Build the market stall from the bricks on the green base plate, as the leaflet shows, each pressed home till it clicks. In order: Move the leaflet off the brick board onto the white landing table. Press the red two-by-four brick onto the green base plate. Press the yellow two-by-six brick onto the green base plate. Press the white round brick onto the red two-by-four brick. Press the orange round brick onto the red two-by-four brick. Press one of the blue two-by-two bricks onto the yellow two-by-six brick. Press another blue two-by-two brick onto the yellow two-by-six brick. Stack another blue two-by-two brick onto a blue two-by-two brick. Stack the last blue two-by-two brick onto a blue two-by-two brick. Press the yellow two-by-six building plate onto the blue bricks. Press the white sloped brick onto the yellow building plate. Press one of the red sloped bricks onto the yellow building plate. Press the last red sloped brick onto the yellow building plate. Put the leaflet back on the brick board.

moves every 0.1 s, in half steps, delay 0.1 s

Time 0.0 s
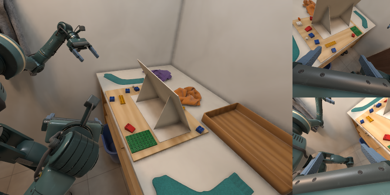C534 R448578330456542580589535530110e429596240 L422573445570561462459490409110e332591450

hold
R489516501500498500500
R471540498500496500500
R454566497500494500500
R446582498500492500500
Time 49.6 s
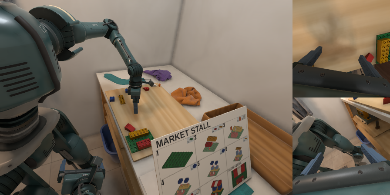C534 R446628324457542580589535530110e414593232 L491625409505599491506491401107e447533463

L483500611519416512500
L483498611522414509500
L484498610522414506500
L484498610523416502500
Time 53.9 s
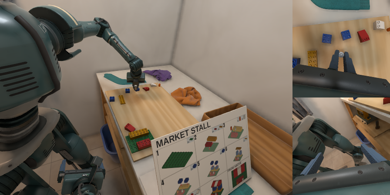C534 R446628324457542580589535530110e414593232 L487621452499591542600500502014e434534467

L526500397500542500500
L526500397500542500500
L525502395500542500500
L525500395500540500500
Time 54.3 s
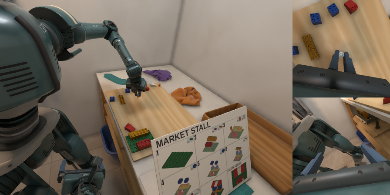C534 R446628324457542580589535530110e414593232 L493621429512591540596500471014e448536462

L525498395500540500500
L523498397500542500500e570508453
L525500395499542501500e570506447
L525500395499542501500e565508443
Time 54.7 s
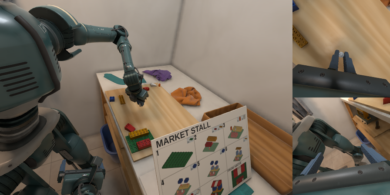C534 R446628324457542580589535530110e414593232 L498620409522591535584500446014e464539452

L525498395499540499500e562506438
L525498395499540499500e558504434
L523498394500542500500e552508431
L522498396500542500500e545508433
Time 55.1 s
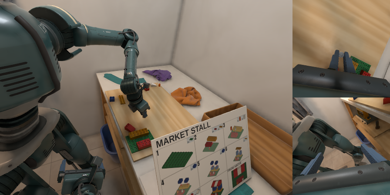C534 R446628324457542580589535530110e414593232 L504620383533591525560500420014e478540438

L521500400499540499500e538506434
L522498404499538499500
L519498417500532500500
L514498434500526500500
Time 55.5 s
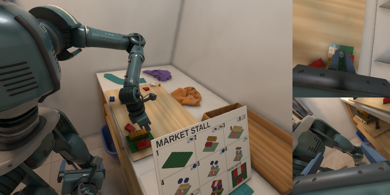C534 R446628324457542580589535530110e414593232 L509620361539591514532500405014e487542423

L507500463499514499500
L502500489
hold
hold
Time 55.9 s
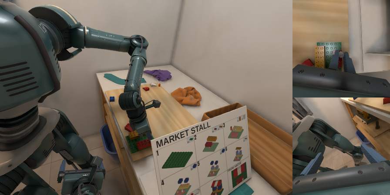C534 R446628324457542580589535530110e414593232 L511620352541591509521500402014e490542417

L502512504
L504524504
L503526503501502501500
L500520500
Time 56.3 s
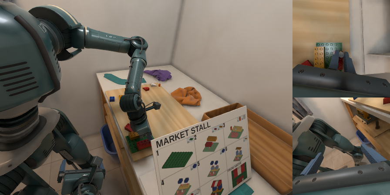C534 R446628324457542580589535530110e414593232 L511623352540591509521500402014e490543417

L500512500500500500500
hold
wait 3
L500502500
L501504501497500500500
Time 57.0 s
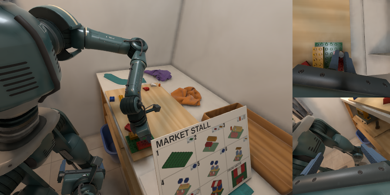C534 R446628324457542580589535530110e414593232 L511625352540591509520501402014e490545416

L504504501
L501502501500500500500
L496502502
L496500499
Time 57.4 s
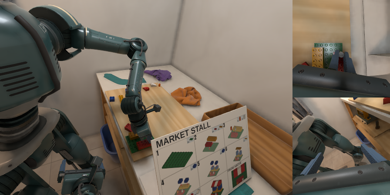C534 R446628324457542580589535530110e414593232 L512626352540591508520500402014e489545417

L498500496
L501500496
L503500500
L501502501
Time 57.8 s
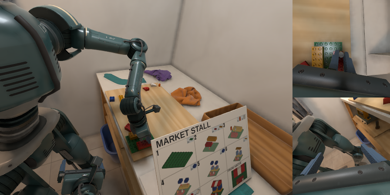C534 R446628324457542580589535530110e414593232 L511626352540591508520500402014e489545416

L500508503
L500512503
L500516503
L500520503
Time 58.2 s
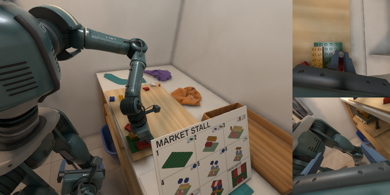C534 R446628324457542580589535530110e414593232 L511626352541591508520499402014e489546416

L500526503
L499530501
L500500500500500500500
L501492501499500501500
